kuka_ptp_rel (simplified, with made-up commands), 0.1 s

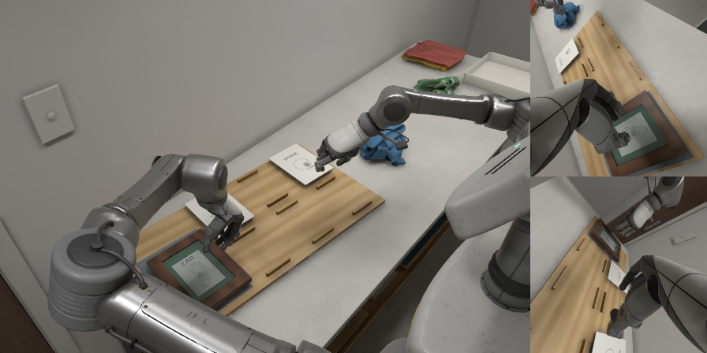R joints 32 83 -29 110 -79 47 128, 560 -308 931, 39 -5 -92, 31 95 8, 24, tips 15 23 122, 17 79 123, 7 47 80, -11 44 71. L joints 96 45 -94 88 -76 60 146, 601 64 896, 14 43 -89, -3 90 43, 31, tips 15 -26 134, 25 -74 135, 7 -73 135, -11 -74 131. Torso joints 622. Base. Camera 39 442 1677, 54 -53 -65, -71 -70 -2

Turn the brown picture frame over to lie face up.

R: PTP_REL {A1 0.04, A2 0.02, A3 0.03, A4 -0.04, A5 0.08, A6 0.06, A7 -0.03}
L: PTP_REL {A1 -1.06, A2 4.21, A3 0.82, A4 3.06, A5 -0.37, A6 -3.42, A7 -0.66}
L: GRIP(38.7)
L: SET_thumb({thumb_x -0.2, thumb_y 1.4, thumb_z 0.0})
L: SET_index({index_x 0.0, index_y -1.0, index_z 0.0})
L: SET_ring({ring_x 0.0, ring_y -1.2, ring_z 0.1})
